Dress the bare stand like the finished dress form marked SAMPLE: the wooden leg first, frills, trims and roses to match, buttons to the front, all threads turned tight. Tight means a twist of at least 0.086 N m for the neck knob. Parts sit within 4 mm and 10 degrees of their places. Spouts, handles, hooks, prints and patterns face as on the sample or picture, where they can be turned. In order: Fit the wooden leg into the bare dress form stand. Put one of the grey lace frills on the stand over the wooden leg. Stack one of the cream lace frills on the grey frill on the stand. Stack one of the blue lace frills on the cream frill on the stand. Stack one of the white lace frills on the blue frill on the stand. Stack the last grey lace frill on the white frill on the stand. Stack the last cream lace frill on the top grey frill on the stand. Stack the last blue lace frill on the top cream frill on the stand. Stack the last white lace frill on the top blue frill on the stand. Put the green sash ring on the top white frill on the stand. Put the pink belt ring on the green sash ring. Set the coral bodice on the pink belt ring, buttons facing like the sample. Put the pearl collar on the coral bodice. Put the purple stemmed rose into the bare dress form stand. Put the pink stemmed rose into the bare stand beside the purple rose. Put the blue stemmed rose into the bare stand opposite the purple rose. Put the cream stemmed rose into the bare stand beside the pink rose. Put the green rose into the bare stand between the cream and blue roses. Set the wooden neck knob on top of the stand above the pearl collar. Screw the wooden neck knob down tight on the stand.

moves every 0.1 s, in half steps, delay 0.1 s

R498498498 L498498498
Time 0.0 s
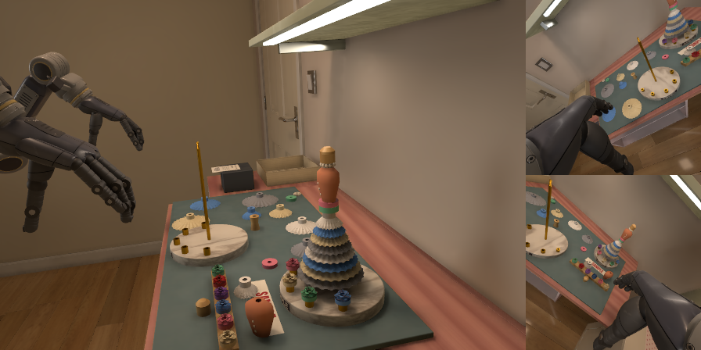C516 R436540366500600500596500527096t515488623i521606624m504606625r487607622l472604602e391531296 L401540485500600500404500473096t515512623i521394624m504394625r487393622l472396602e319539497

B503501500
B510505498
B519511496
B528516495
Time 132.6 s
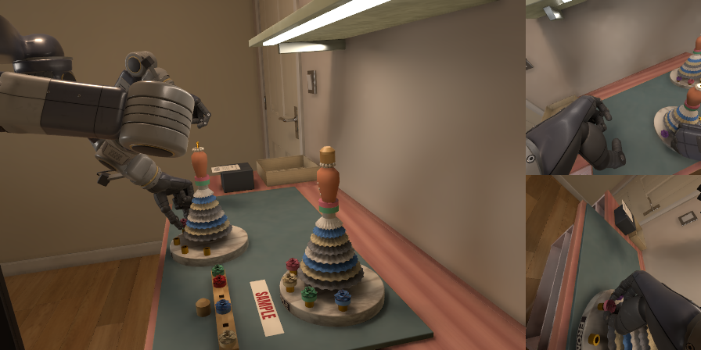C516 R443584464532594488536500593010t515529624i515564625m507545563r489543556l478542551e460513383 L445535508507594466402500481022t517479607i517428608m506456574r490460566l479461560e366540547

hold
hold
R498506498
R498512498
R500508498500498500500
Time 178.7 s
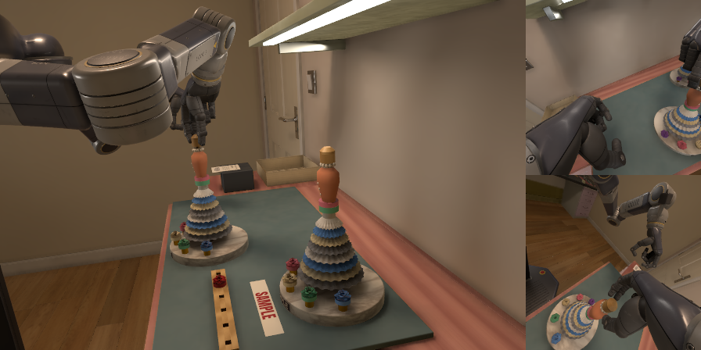C516 R460531453500600500444500583035t515522624i523572625m506572626r490541566l479539559e459503363 L446535507507594466402500481022t517479607i517428608m506456574r490460566l479461560e365540547

R498500498500462500500
Ri500496500m500494500
Rt500504500i500496500m500494500
Ri500496500m500494500
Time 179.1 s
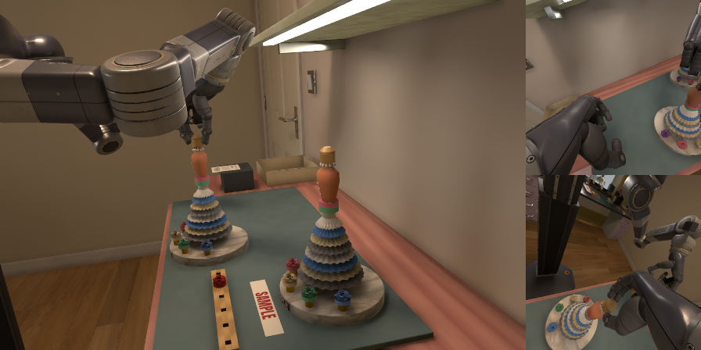C516 R460531454499600500419499558026t515527624i523568625m506567626r490541566l479539559e461502372 L446535508507594466402500480022t517479607i517428608m506456574r490460566l479461560e366540547

Rt500504500i500496500m500494499
Rt500504500i500496500m500499499
Rt500499500i500495500
R499500496500522500500t501504499i500499500m500496499
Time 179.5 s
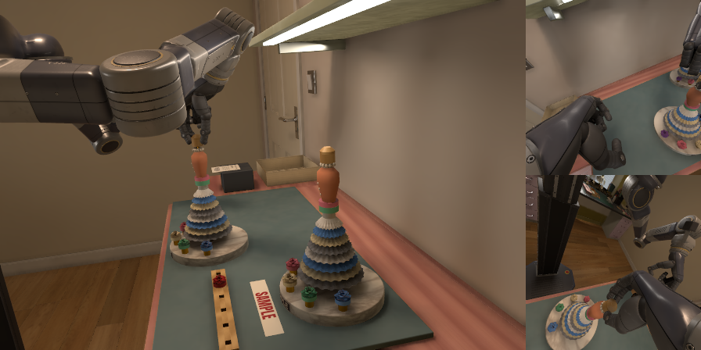C516 R460531454500600500419500559019t515529625i524564625m506563626r490541566l479539559e461502372 L445535508507594466402500480022t517479607i517428608m506456574r490460566l479461560e366540547

R499500496500562500500t501510497i499497498m500493498r500500497l500500498e490500447
R499500496500588500500t501512497i499496498l501500497
R497498496500596500500t501512497i499495498r500500497e479484424
R497498496500596500500t501512496i499494498m499493497r500500497l501501497
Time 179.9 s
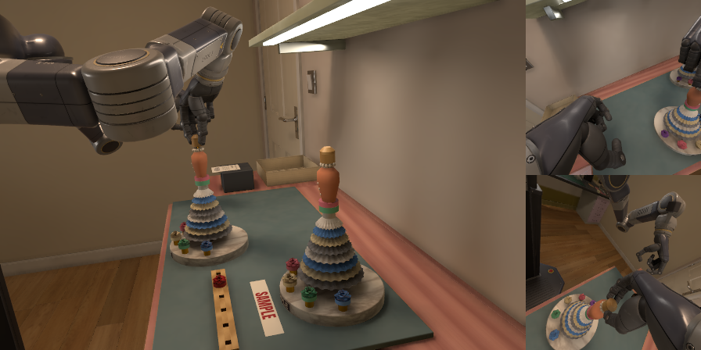C516 R460531454500600500448500585017t515530624i524564625m507562625r490541564l479539558e459502362 L445535508507594466402500481022t517479607i517428608m506456574r490460566l479461560e366540547

R495498497502592500500t501513496e481456450
R496498499502590500500i499493498r500500497l500500498
R496498499500588500500r500500497l500500498e488426490
R496498499500586500500l500500498e496432513
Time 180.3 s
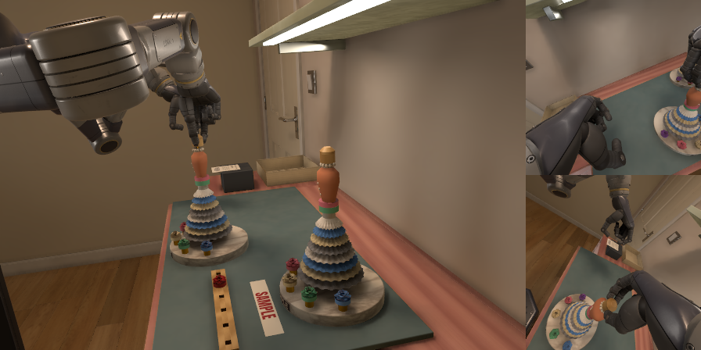C516 R460532453500600500516500599017t515531624i524563625m506561625r491541560l479540555e455493351 L445535507507594466402500481022t517479607i517428608m506456574r490460566l479461560e365540547

R496498501500588500500r499501497l500501498e509460537
R496498501500592500500
R498498500500594500500
R498498500500596500500r500501499l500501499
